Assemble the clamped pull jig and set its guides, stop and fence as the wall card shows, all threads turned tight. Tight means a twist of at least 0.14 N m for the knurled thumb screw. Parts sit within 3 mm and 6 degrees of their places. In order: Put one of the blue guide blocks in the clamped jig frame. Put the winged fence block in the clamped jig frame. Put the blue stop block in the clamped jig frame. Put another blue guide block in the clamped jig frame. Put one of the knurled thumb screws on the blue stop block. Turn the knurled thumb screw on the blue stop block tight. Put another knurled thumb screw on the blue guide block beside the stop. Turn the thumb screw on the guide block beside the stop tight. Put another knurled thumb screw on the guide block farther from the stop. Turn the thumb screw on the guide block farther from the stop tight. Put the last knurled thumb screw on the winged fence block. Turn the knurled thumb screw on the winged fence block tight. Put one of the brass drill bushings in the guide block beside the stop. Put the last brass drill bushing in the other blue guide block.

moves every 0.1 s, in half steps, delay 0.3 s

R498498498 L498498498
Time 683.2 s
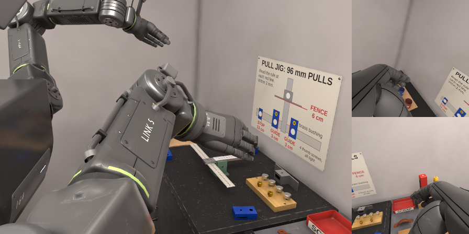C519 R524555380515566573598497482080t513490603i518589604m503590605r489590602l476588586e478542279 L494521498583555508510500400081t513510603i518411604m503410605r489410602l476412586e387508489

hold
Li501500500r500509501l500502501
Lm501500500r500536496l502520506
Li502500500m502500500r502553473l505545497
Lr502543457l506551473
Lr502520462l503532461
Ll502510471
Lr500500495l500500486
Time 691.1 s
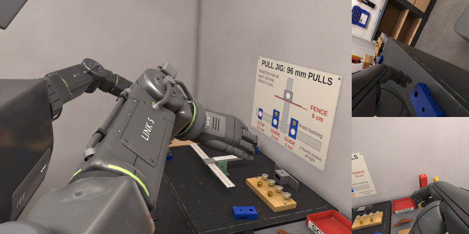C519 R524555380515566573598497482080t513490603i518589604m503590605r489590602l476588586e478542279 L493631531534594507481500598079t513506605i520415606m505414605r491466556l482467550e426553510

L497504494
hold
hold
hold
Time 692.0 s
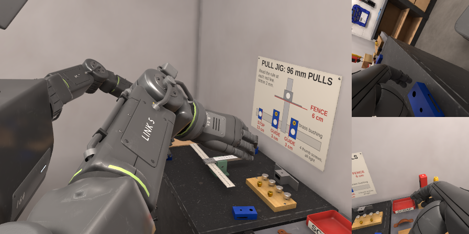C519 R524555380515566573598497482080t513490603i518589604m503590605r489590602l476588586e478542279 L493632530534594507480500598079t513506605i520415606m505414605r491466556l482467550e427553510

hold
R497506496
hold
hold
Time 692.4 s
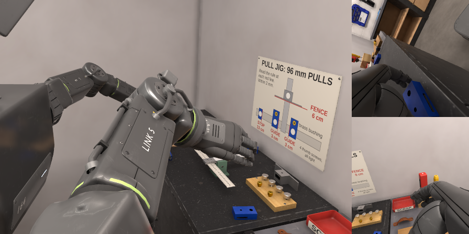C519 R524558380515566573598497482080t513490603i518589604m503590605r489590602l476588586e478545279 L493635531534594507480500598079t513506605i520415606m505414605r491466556l482467550e427556510

Lt500496500i500504500m500504500
L497498496m500505500
Lt500496500i500504500m500505500
Lt500496500i500503500m500505500
Lt500496500i500504500m500505500
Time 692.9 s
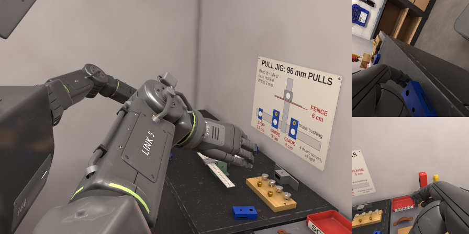C519 R524559380515566573598497482080t513490603i518589604m503590605r489590602l476588586e478546279 L493636531534594507480500598077t513505605i520416606m505415605r491466556l482467550e427557510

Lt500496500m500505500
Lt500497500i500503500m500505500
Lt500499500i500504500m500501500
Lt500501500
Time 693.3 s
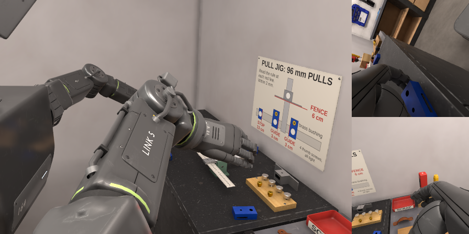C519 R524559380515566573598497482080t513490603i518589604m503590605r489590602l476588586e478546279 L493636530534594507480500598065t513500605i520422606m505422605r491466556l482467550e427557510

Lt500498500i500499500m500501500
Lt500483500i500505500m500508499r500500498l500500499
Lt501470497i499512500m500514498l500500498
Lt502465495i499517499m500517497r500500497l501500498
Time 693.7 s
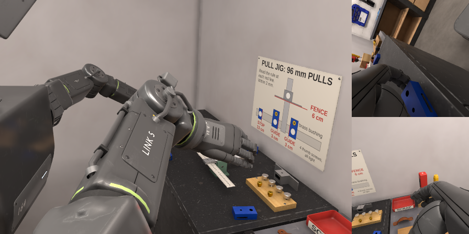C519 R524559380515566573598497482080t513490603i518589604m503590605r489590602l476588586e478546279 L493636530534594507480500598062t513499605i520425606m505424605r491466556l482467550e427557510

Lt502467495l501500498
Lt502467494i499518498m500519496r500500498l501500498
Lt502466494i499518499r500500498l500500498
Lr500500498l500500498
hold
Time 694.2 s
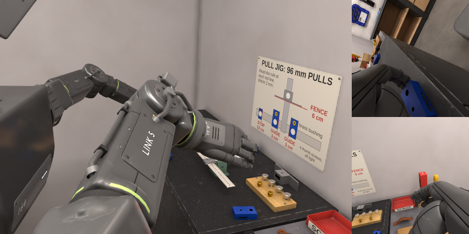C519 R524559380515566573598497482080t513490603i518589604m503590605r489590602l476588586e478546279 L493636530534594507480500598058t513496605i520425605m506425605r491466552l482467547e427557510

L498496498m499518497r500500498l500499498
L496486503
L495472507
L490452516r500499498l500499498
L487436522
L491432524500490500500
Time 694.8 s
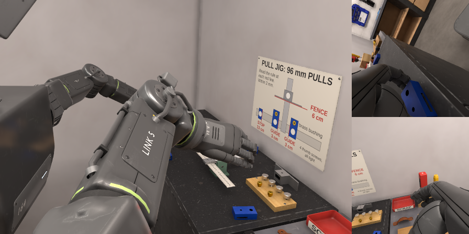C519 R524559380515566573598497482080t513490603i518589604m503590605r489590602l476588586e478546279 L493636531533594507480500598058t513496605i520426605m505426605r492467549l482466544e426557510

L496438517500478500500
L505454509500460500500r500499500
L515468504500444500500
L523480505500430500500
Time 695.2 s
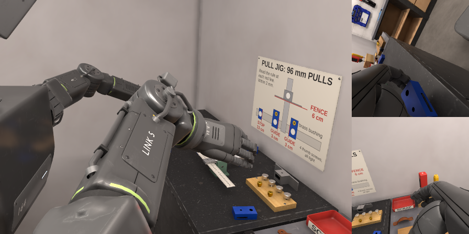C519 R524559380515566573598497482080t513490603i518589604m503590605r489590602l476588586e478546279 L492627534534594508479500598058t513496605i520426605m505426605r492466547l482465543e423557511

L527486506500424498500
L528490508500422498500r500499499
L529494508500422498500
L532498509500422498500
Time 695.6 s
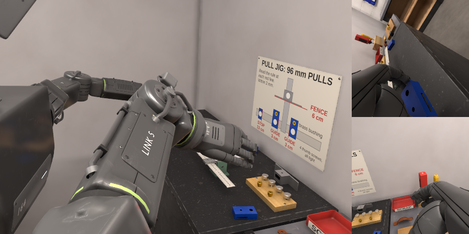C519 R524559380515566573598497482080t513490603i518589604m503590605r489590602l476588586e478546279 L494622536530594516454499589058t513496605i520426605m505426605r492465547l482465543e413564511

L534500511500422498500
L536504513500424498500
L539506514500424498500
L545508517502424500500
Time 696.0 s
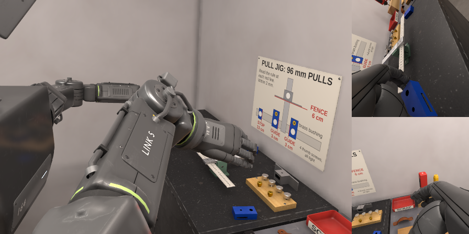C519 R524559380515566573598497482080t513490603i518589604m503590605r489590602l476588586e478546279 L498621538520594527421499562058t513496605i520426605m505426605r492464547l482465542e407569510

L552510521502422500500
L564512523502424500500e611416497
L576512523502426500500e645400484
L573510511502438500500e640414475
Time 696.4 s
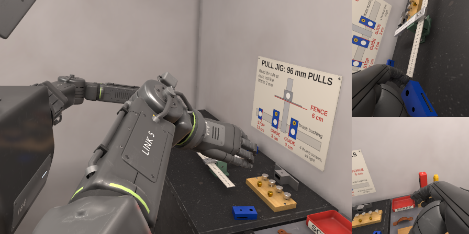C519 R524559380515566573598497482080t513490603i518589604m503590605r489590602l476588586e478546279 L504622541508594533403500524058t513496605i520426605m505426605r492464547l482465542e410565511

L559504499502452500500e619436470
L539502488502470500500e581464476
L522498485502482498500e552474482
L508498487
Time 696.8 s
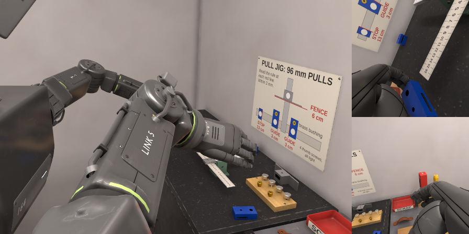C519 R524559380516566573598497482080t513490603i518589604m503590605r489590602l476588586e478546279 L515624545494594533401499484058t513496605i520426605m505426605r492464547l482465542e429552510

hold
hold
hold
hold
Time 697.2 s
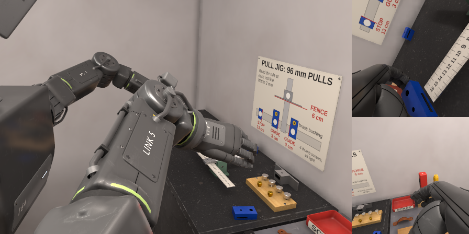C519 R524559380515566573598497482080t513490603i518589604m503590605r489590602l476588586e478546279 L520625543490594532405500470058t513496605i520426605m505426605r492464547l482465542e438547507

hold
L497496496
L501496494
L505496491498500502500
L506496489
L506496487t503466494i498517499
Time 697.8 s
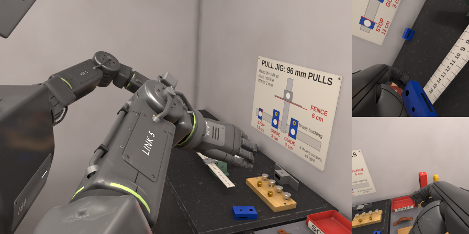C519 R524559380515566573598497482080t513490603i518589604m503590605r489590602l476588586e478546279 L520625543490594533405500470058t513496605i520426605m505426605r492464547l482465542e439546506

L504498483
L502498484
hold
hold
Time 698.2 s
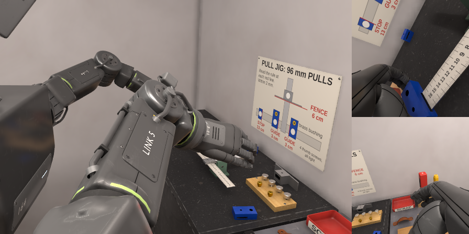C519 R524559380515566573598497482080t513490603i518589604m503590605r489590602l476588586e478546279 L522625541489594532405499470058t514496605i520426605m505426605r492464547l482465542e440546506

hold
hold
L504496483
L507496469
L516496447t500466494
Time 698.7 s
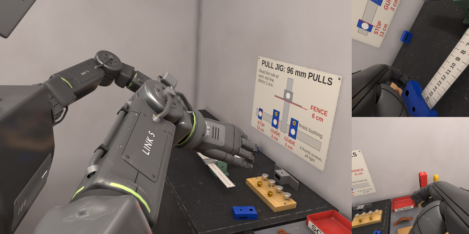C519 R524559380515566573598497482080t513490603i518589604m503590605r489590602l476588586e478546279 L522625540489594532405499470058t514496605i519425605m505426605r492464547l482465542e441545506

L520498430
L522498420
L524498417
L524498417
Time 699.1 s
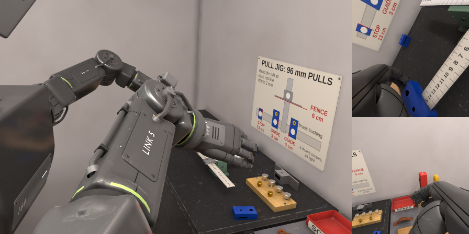C519 R524559380515566573598497482080t513490603i518589604m503590605r489590602l476588586e478546279 L524625535489594532405499470058t514496605i519425605m505426605r492464547l482465542e441545505

L524498416e543482475
L524498416e548474469
L524496417
L518496433
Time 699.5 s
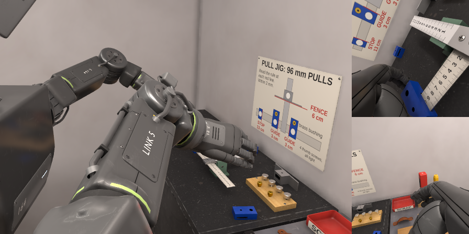C519 R524559380515566573598497482080t513490603i518589604m503590605r489590602l476588586e478546279 L528625522489594532405499470058t513496605i519425605m505426605r492464547l482465542e446543503

L513496452
L506498471
hold
hold
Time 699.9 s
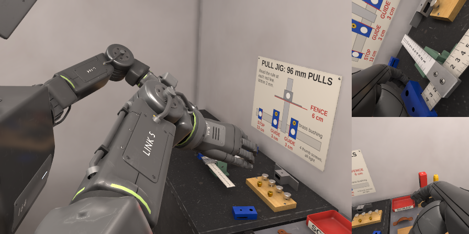C519 R524559380515566573598497482080t513490603i518589604m503590605r489590602l476588586e478546279 L532625510489594532405499470058t513496605i519425605m505426605r492464547l482465542e452539499

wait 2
Lt500483499i500509500m500509499
Lt501500500i500500501m500501500
Lt500501500i500499500m500499500
Lt500501500i500499500m500499500
